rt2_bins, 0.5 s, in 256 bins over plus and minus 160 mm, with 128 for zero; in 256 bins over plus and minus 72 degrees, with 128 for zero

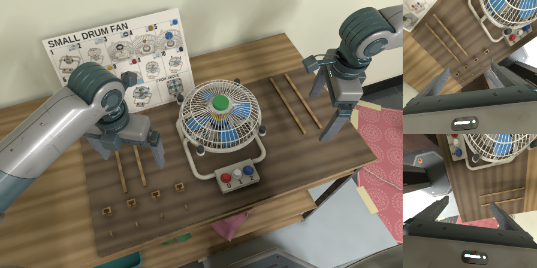R 461 -166 221, 0 0 -100, 94 -34 0, 128. L 502 318 221, 0 0 -100, -50 -86 0, 128. Base. Camera 150 250 849, 49 -15 -86, -33 -94 -2

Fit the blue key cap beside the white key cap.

1 128 128 128 128 128 128 0 128 128 128 128 128 128 1 128 128 128
